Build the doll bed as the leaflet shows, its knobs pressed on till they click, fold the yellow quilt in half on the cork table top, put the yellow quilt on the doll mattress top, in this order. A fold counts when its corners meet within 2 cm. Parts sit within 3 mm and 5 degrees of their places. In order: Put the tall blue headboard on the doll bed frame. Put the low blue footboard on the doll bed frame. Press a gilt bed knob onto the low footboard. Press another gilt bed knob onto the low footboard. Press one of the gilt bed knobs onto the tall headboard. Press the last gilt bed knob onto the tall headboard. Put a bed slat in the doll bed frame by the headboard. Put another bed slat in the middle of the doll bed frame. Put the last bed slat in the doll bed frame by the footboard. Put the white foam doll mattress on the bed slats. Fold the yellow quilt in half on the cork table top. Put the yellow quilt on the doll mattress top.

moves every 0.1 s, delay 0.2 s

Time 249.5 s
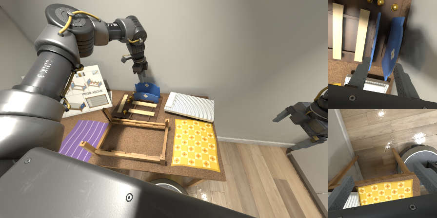C550 R623597302500600500492500400110e649513249 L467603405502599510521490597044e435521345

L507522519
L505523513
L502522508
L500519504501499500500
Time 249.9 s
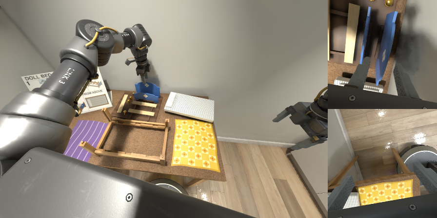C550 R623597302500600500492500400110e649513249 L469610411502600510520490598044e446529346

L500517502
L500511501
L500505500500500500500
hold
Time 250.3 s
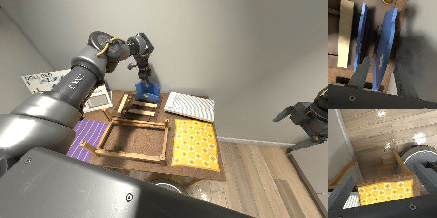C550 R623596302500600500492500400110e649513249 L470619414502599510519490598044e450537347

L500499500500500500494
hold
L500500500500500500494
L500500500500500500494
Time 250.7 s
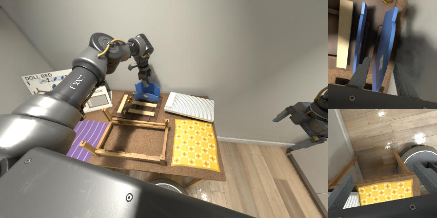C550 R623597302500600500492500400110e649513249 L470620414502599510519490598038e450538347

hold
L500499500500500500494
hold
L500500500500500500494
